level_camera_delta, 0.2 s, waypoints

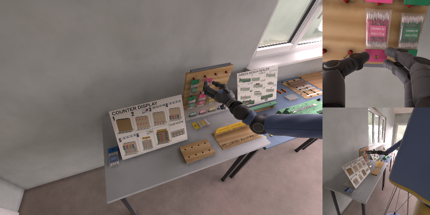R 303 529 735, -33 4 94, -94 -1 -33, 31, tips 0 -26 176, 15 27 178, -15 27 178. Base. Camera 1596, 0 70 71, 100 1 0

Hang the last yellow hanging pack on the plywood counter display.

R499486501503500500497t500501500i500499500m500498500 B500500500
